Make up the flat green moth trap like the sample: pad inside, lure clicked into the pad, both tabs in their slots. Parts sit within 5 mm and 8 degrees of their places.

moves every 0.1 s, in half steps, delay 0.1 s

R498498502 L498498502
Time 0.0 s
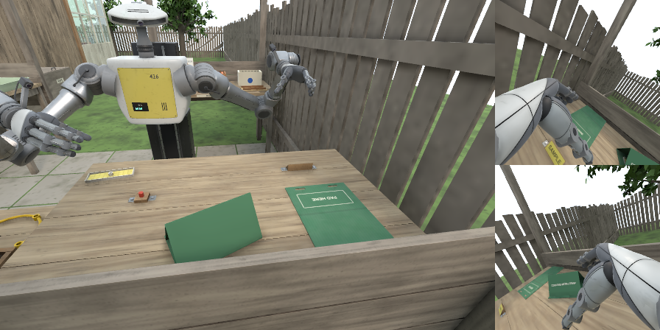C530 R397557382583551524539477411104t509490633i525612635m507613635r489613631e293591437 L541543465472547416408511537104t509510633i525388635m506387635r489387631e522591570

R498492502 L498492502
R498480502e502482498 L498478502e502480498
R497462503e502464500 L497462503e500464498
R497448503e500452500 L497448503e500452498
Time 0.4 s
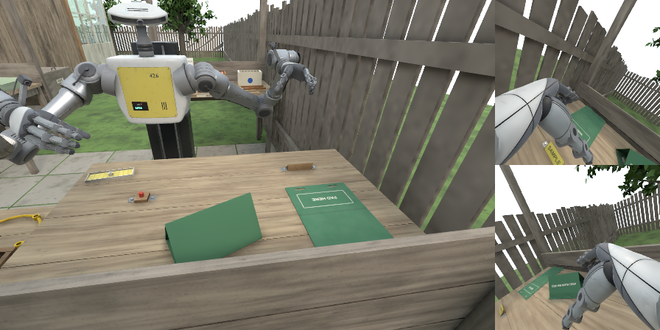C530 R397552382583551524540478411104t509490633i525612635m507613635r489613631e293587437 L541538465472547416408511537104t509510633i525388635m506387635r489387631e523587570

R497446503e500450498 L497446503e504448499
R498448502e501452496 L498446502e504448499
R498460502e502460500 L498458502e498458500
R498476502e501474504 L498474502e494474501
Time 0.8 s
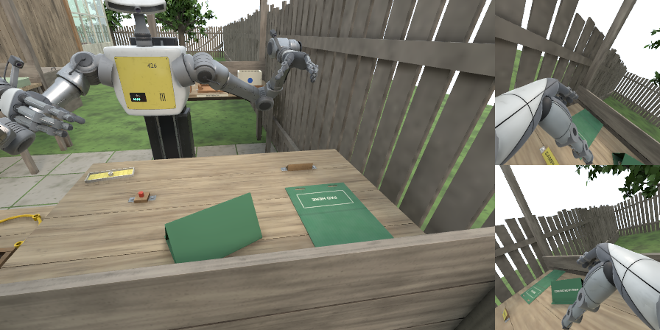C530 R396543382583551524540478411104t509490633i525612635m507613635r489613631e293577436 L541529465472547416408511537104t509510633i525388635m506387635r489387631e523577570

hold
hold
hold
hold
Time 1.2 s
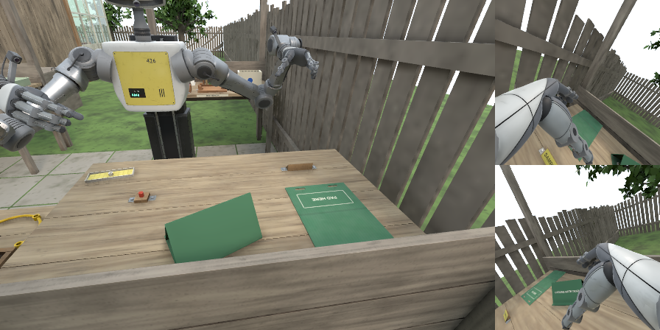C530 R396542382583551524540478411104t509490633i525612635m507613635r489613631e293576437 L541529465472547416408511537104t509510633i525388635m506387635r489387631e522576570

hold
B499503495
B496509482
B492519464
B489528448
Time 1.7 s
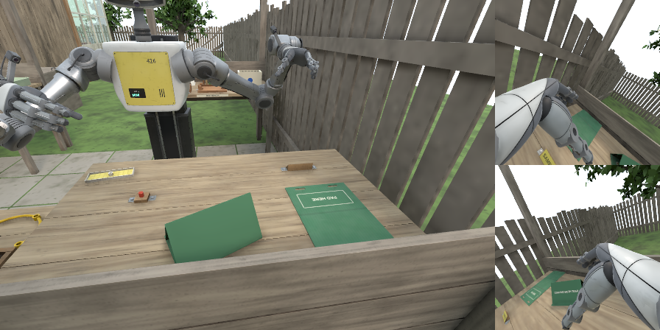C530 R392542383584551520535478409104t509490633i525612635m507613635r489613631e292576444 L540528459468547418410511542104t509510633i525388635m506387635r489387631e527576566

B487534437
B486537431
B486537430
B487534436
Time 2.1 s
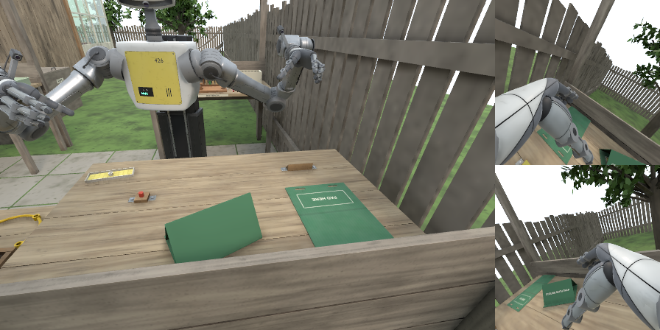C530 R378542392586551504518477404104t509490633i525612635m507613635r489613631e291576469 L539528438453547425419511558104t509510633i525388635m506387635r489387631e544576545

B489528448
B492520463
B497509481
hold
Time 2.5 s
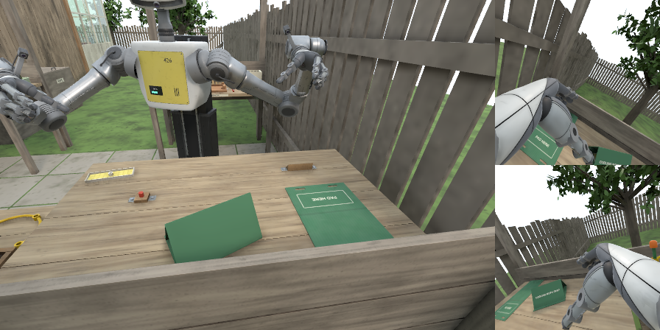C530 R371542397586551494507477403104t509490633i525612635m507613635r489613631e292576485 L535529426445547431426511566104t509510633i525388635m506387635r489387631e553576531

hold
hold
hold
hold
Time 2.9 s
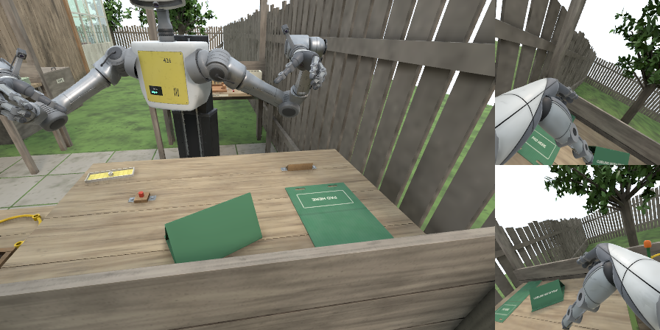C530 R369542397586551494507478403104t509490633i525612635m507613635r489613631e292576485 L534528426445547431426511567104t509510633i525388635m506387635r489387631e553576531

hold
hold
hold
hold
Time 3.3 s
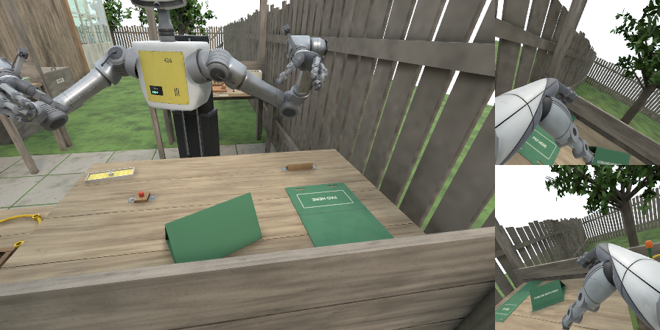C530 R370542397586551494507478403104t509490633i525612635m507613635r489613631e292576485 L534528426445547431426511566104t509510633i525388635m506387635r489387631e553576532

hold
hold
Ri498500500m499486499r500495501
Ri495500500m498458489r499471498
Ri493500500m499440463r499437474
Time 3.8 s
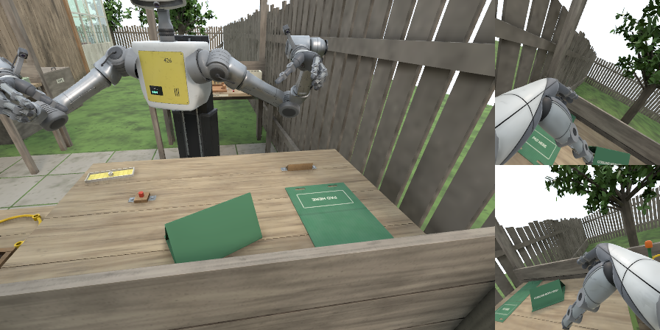C530 R370542397586551494507478403092t509490633i522612635m505584630r487594632e292576485 L534528426445547431426511566104t509510633i525388635m506387635r489387631e553576532

Ri494500499m501451449r501438447
Rm502476458r505465447
Rm501495479r503493467
Rr499499488
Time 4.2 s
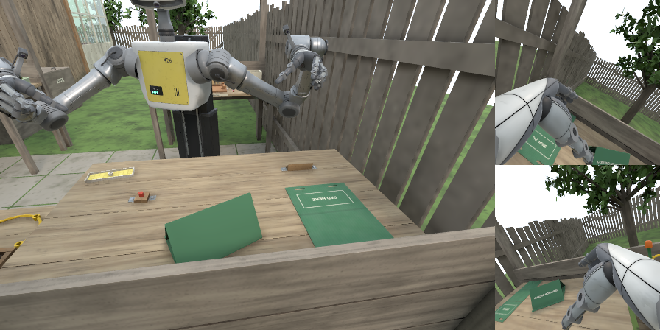C530 R370542397586551494507478403072t509490633i517608636m507547582r490545577e292576485 L534528426445547431426511566104t509510633i525388635m506387635r489387631e553576532

Rm500500498r500499495
R499504506503500503500t500505501i499500500
R501520513514502509500t501507501i499498500
R501542523527506518500r500500499
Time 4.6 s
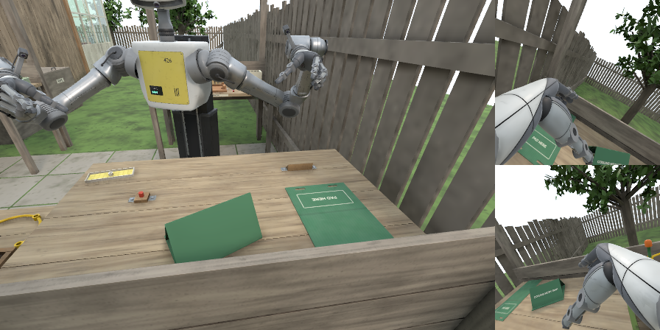C530 R370545399584555497507484401065t510495634i516606636m507547580r490544572e291575485 L534528426445547431426511566104t509510633i525388635m506387635r489387631e553576532

R503566533539510527500
R501584541546510534500t500507501i500493501m500500499r500500499
R502600547545512538500t500499500i500501500m500499500
R499608553535510538500t500505501i501496501m500500499e485480505
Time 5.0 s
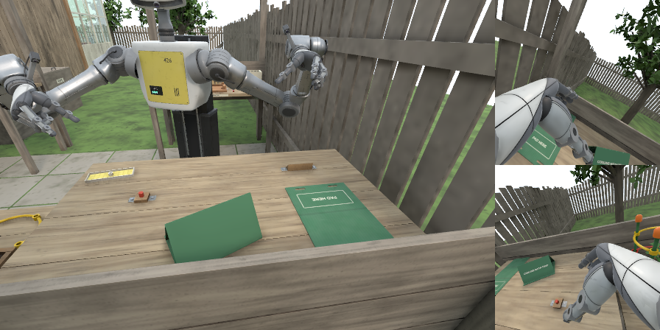C530 R371562406571570508500512401059t510500635i516602636m507547580r490544571e285566485 L534528426445547431426511566104t509510633i525388635m506387635r489387631e553576532

R496612556515506534500t500514501i501487501m500500497r500500497e486512526
R493612560497496524500t500525500i501475501m500500496
R492612566487482514500t500524499i501476500r500500497
R490606563483470502500t498486498i499515498m500500503r500500503
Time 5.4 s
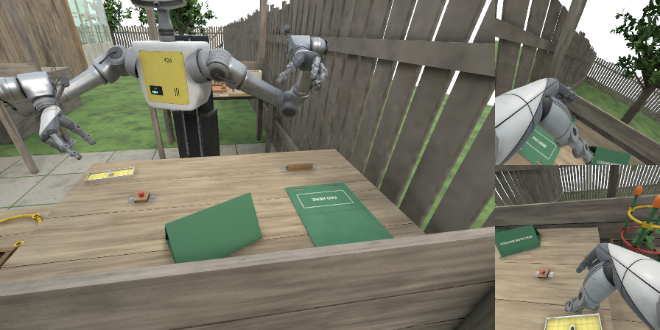C530 R369586418558581511499514401028t513520635i517581637m507547576r490544568e282572495 L535528426445547431426511567104t509510633i525388635m506387635r489387631e553576532

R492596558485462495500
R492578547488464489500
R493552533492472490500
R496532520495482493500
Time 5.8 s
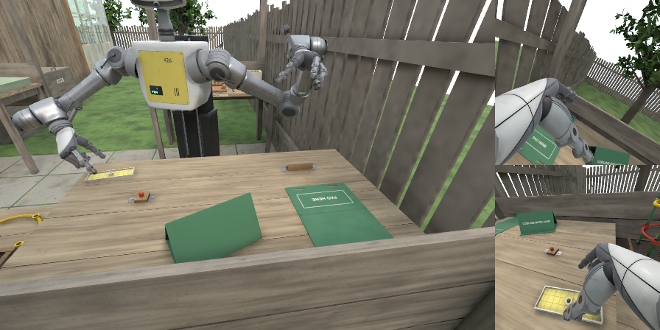C530 R368602428558579518523505403062t510498634i516604636m507547580r490544572e280583510 L534528426445547431426511566104t509510633i525388635m506387635r489387631e553576532

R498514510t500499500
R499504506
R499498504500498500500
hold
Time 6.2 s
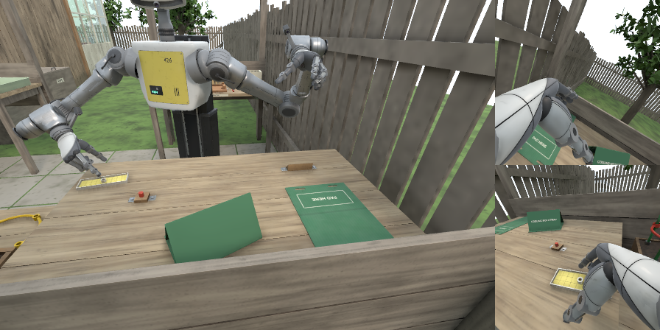C530 R368604429559579519527504404063t510497634i516605636m507547580r490544572e281584511 L534528426445547431426511566104t509510633i525388635m506387635r489387631e553576531

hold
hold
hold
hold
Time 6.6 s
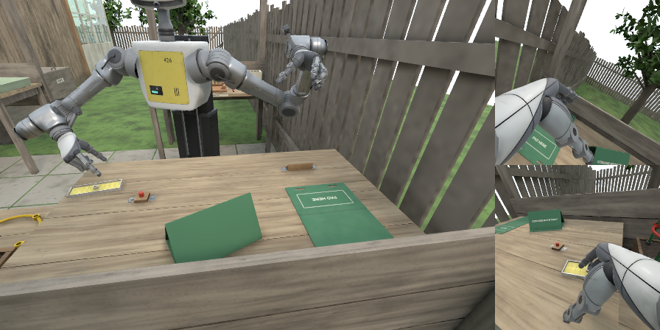C530 R368604429558579520528504404063t510497634i516605636m507547580r490544572e281584511 L534528426445547431426511566104t509510633i525388635m506387635r489387631e553576531

R497498503
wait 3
R500498502
R502496502500502498500
R505494503505504495500
R511490504510506492500
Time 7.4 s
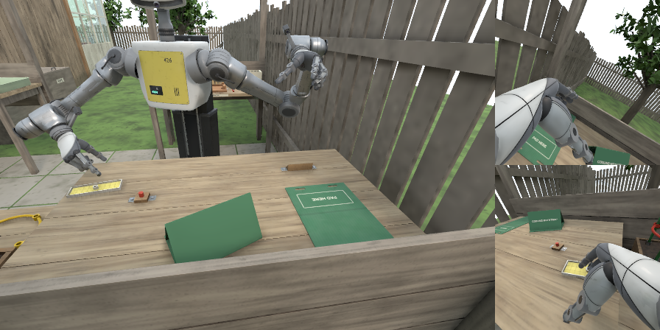C530 R368604429559578520527504404063t510497634i516605636m507547580r490544572e281584511 L534528426445547431426511566104t509510633i525388635m506387635r489387631e553576531

R517486506513508486500e500494490
R523480507518510483500e497490487
R527476508525512479500e497486485
R531474507530516476500e500486482
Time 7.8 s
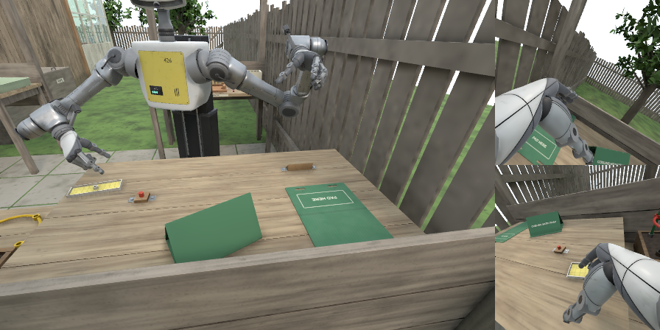C530 R372600430568570524522512403063t510497634i516605636m507547580r490544572e281582509 L534528426445547431426511566104t509510633i525388635m506387635r489387631e553576531

R533470507537518473500e498484481
R537468508543520472500e496482479
R538464506548522469500e497478477
R536462504554526469500e497476477
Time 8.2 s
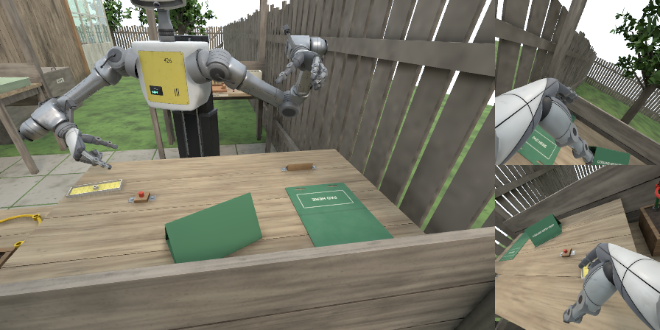C530 R380593432583548530513535407063t510497634i516605636m507547580r490544572e280578504 L534528426445547431426511566104t509510633i525388635m506387635r489387631e553576531

R535462501560528468500e497474475
R535462499566530467500e498472473
R531464497572532469500e498470473
R528466494578534470500e498468473
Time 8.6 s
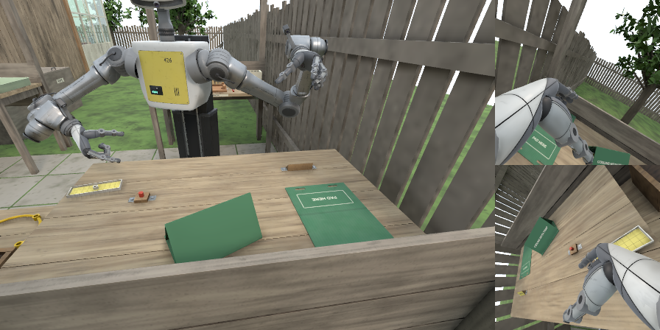C530 R389583431597510523508574433063t510497634i516605636m507547580r490544572e279573499 L534528426445547431426511566104t509510633i525388635m506387635r489387631e553576532

R525472489584536471500e498466471
R520478484590538472500e498464471
R514484481596540474500e498462471
R511490480601542477500e498458471
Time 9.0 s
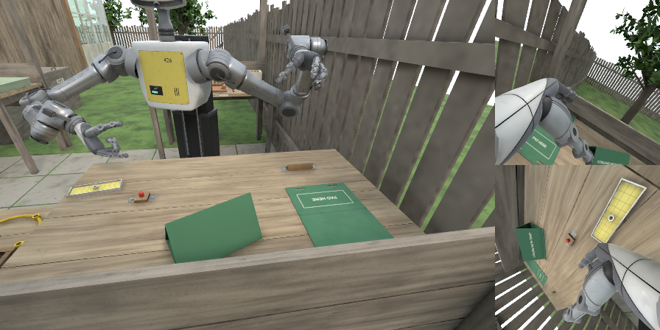C530 R394578427599486499513597479063t510497634i516605636m507547580r490544572e279565493 L534528426445547431426511566104t509510633i525388635m506387635r489387631e553576531

R507500479603544479500e500458473
R501506478606546482500e500454473
R496514479608548482500e499454475
R492520480610550485500
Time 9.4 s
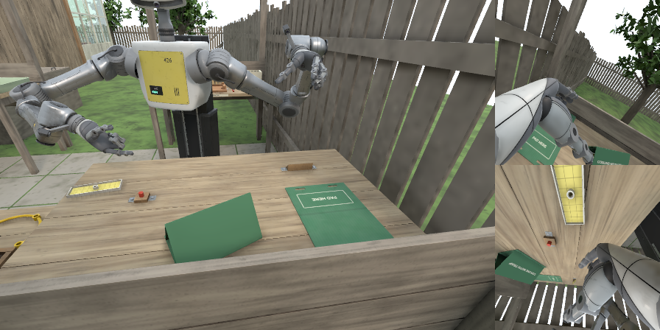C530 R395579420589489457531585543063t510497634i516605636m507547580r490544572e278556488 L534528426445547431426511566104t509510633i525388635m506387635r489387631e553576532

R485526483611552487500
R481528486611554489500
R478530489611556489500
R475530491609558489500
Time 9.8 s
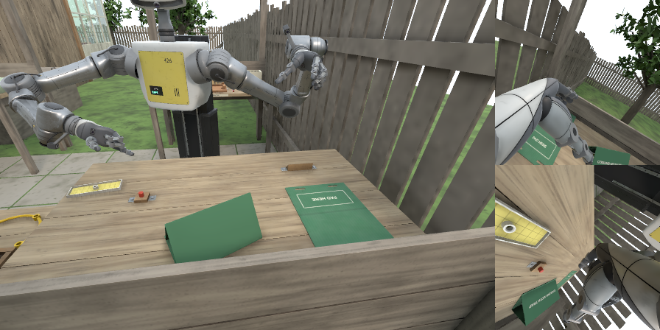C530 R391586415567528432561531573063t510497634i516605636m507547580r490544572e278547484 L534528426445547431426511566104t509510633i525388635m506387635r489387631e553576531

R473528494605558488500
R470526496603560489500
R468522497599562489500
R466518497594562490500
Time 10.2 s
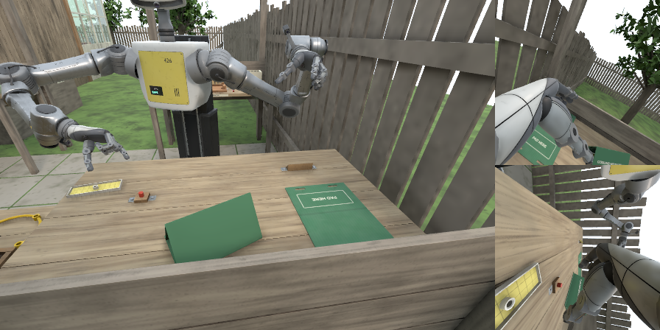C530 R384594414545571446587478543063t510497634i516605636m507547580r490544572e278537482 L534528426445547431426511566104t509510633i525388635m506387635r489387631e553576531

R466516495590562489500
R467512493584562490500
R465510492578562488500e501462496
R465506490572562489500e500468500 Le500498498
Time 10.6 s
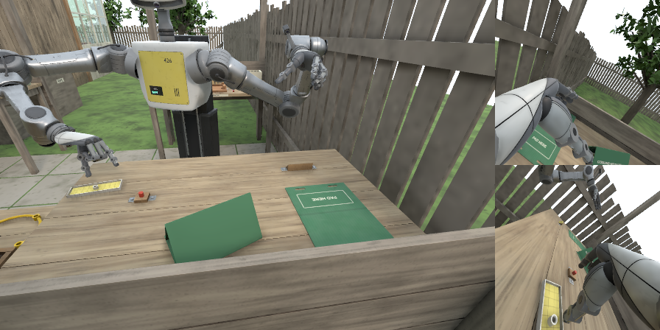C530 R376599414535592486589462475063t510497634i516605636m507547580r490544572e279527480 L535528426445547431426511566104t509510633i525388635m506387635r489387631e553576532

R464504488566560488500
R466502487560556488500
R468502487554552489500
R468502485547550490500
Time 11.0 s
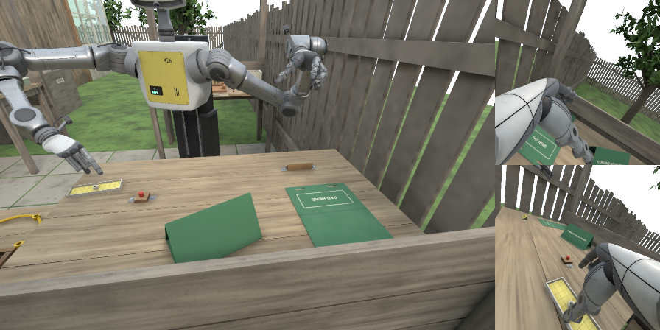C530 R370599412543590511566477428063t510497634i516605636m507547580r490544572e279521480 L534528426445547431426511566104t509510633i525388635m506387635r489387631e553576532

R470500485541544490500
R472500488534540493500
R474498488528534494500e500488502
R477500491522528494500e500492502
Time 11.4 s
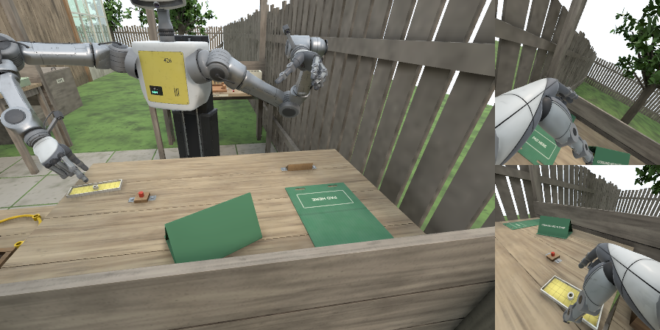C530 R365600409552583520544494410063t510497634i516605636m507547580r490544572e280516480 L534528426445547431426511566104t509510633i525388635m506387635r489387631e553576532

R481500494517522496500e500490502
R488498497511516496500
R492498498507510497500
hold
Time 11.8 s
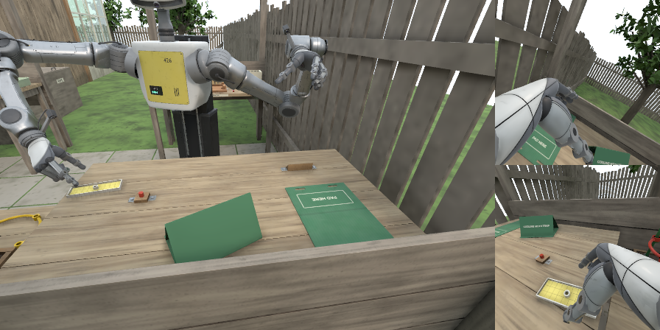C530 R362599408558579521530503405063t510497634i516605636m507547580r490544572e279515481 L535528426445547431426511566104t509510633i525388635m506387635r489387631e553576532

hold
R500498502
hold
R500500502t500501500i500499500
R503512503t500504500i500496500
R509526506t501507500i500493500
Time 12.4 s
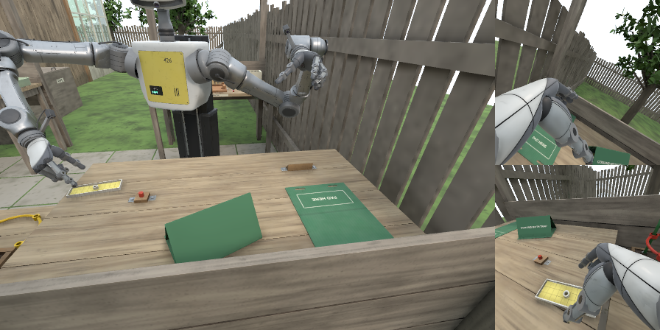C530 R362600407558579521529503404062t510498634i516604636m507547580r490544572e280516480 L535528426445547431426511566104t509510633i525388635m506387635r489387631e553576532

R515538507t501510500i500491500
R519542508500500502500t502511500i500490500
R521542509t502511500i500489500
R522536511t502510500i500489500
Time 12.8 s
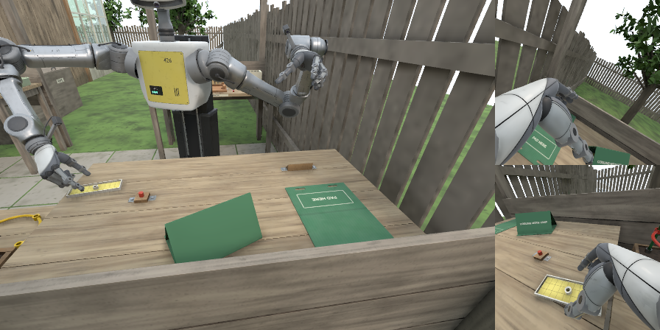C530 R366608409558579521530504405045t512509634i516593636m507547580r490544572e280523479 L534528426445547431426511566104t509510633i525388635m506387635r489387631e553576532

R518528510498500502500t501510500i500490500
R514520509t500502500i501498500r500500499
R507510506t500506499i501494499m500500498r500500498
Rt500505499m500500496r500500497
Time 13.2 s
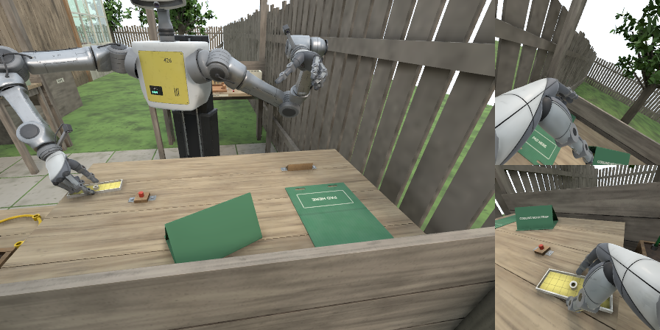C530 R369613410557580520530503405034t513516634i516585636m507547580r490544571e281529478 L534528426445547431426511566104t509510633i525388635m506387635r489387631e553576532

R500502502500500498500t500507499i500492499r500500497
Rt500510499i500491499m500500497r500500497
Rt501511499i501490499m500500497r500500497
R498500502t501513499i501488499m500500497r500500497
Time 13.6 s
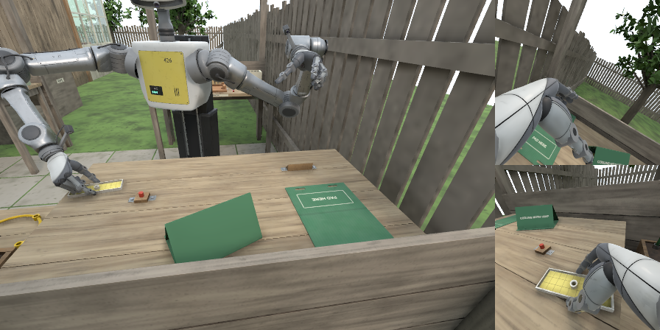C530 R369613410557579521530503405033t513516634i516584635m507547576r490544567e281529478 L534528426445547431426511566104t509510633i525388635m506387635r489387631e553576532

Rt501514498i501487498m500500497r500500497
Rt501515498i501486498m500500497r500501497
R498498502t501515498m500500497r500501497
R498480502
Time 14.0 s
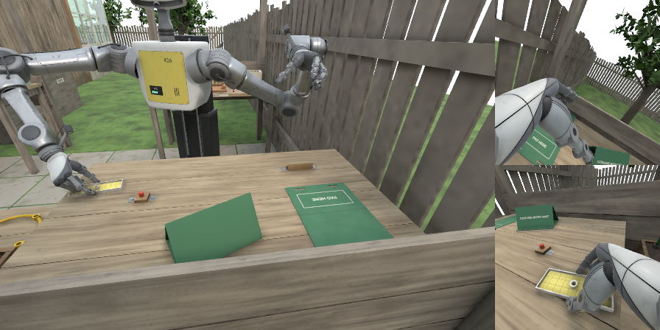C530 R369613410557579521530503405033t513517634i517584635m507547571r490545563e281529478 L535528426445547431426511566104t509510633i525388635m506387635r489387631e553576532

R499456504t501515498m500501497r500501498
R499434504
R499426504
R498434502t502515498m500501499r499501499
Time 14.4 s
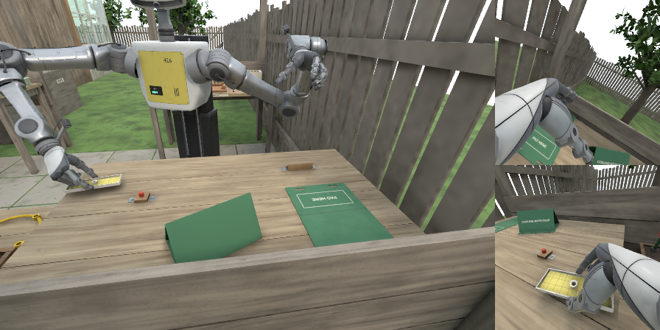C530 R369602410558579520529503404033t513517634i517583635m507548569r489546561e280519479 L534528426445547431426511566104t509510633i525388635m506387635r489387631e553576532

R498452502
R500474502
hold
R498498502
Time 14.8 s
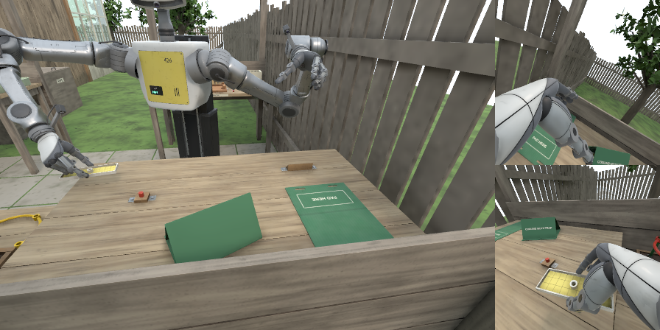C530 R369596410557579521530503405033t513517634i517584635m507549568r489546561e281513479 L535528426445547431426511566104t509510633i525388635m506387635r489387631e553576532

hold
hold
B501506506
B502518518
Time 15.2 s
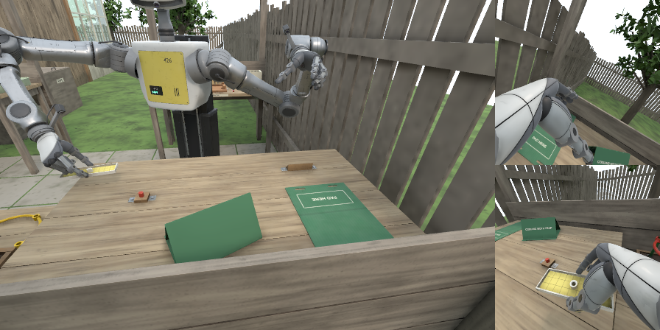C530 R369596410557579521530503405033t513517634i517583635m507549568r489546560e282512479 L535528426445547431426511566104t509510633i525388635m506387635r489387631e553576532

B503533533
B504545545
B504555554
B504560559
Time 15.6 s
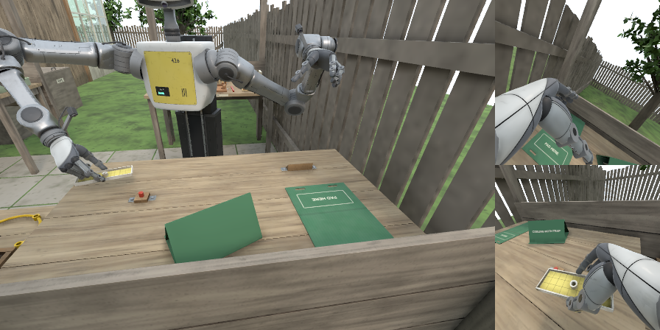C530 R402596399555579528541503409033t513517634i517584635m507549568r489546560e306512457 L564528435454547425418511557104t509510633i525388635m506387635r489387631e570576542

B504562561
B504559559
R497498503 B504553553
B504543544
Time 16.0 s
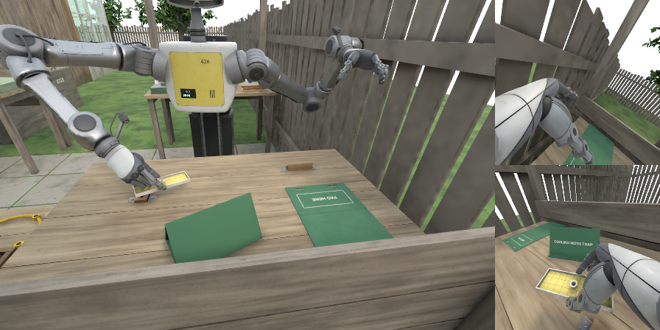C530 R445596391550579535554504416033t513517634i517584635m507549568r489546560e345512433 L600529451465547419411511544104t509510633i525388635m506387635r489387631e591576560

B503531532
B501517517
hold
hold
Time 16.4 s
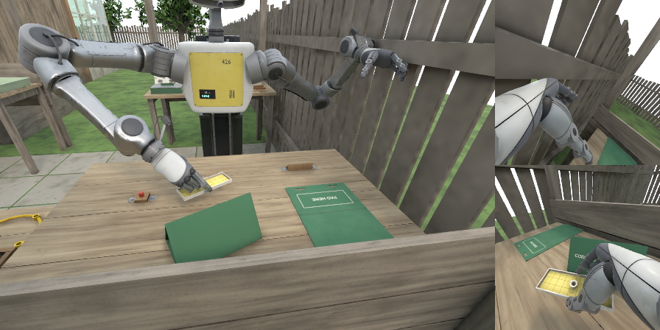C530 R467596390547579539561504421033t513517634i517584635m507549568r489546560e360512426 L618529461471547416408511537104t509510633i525388635m506387635r489387631e598576567

hold
hold
hold
hold
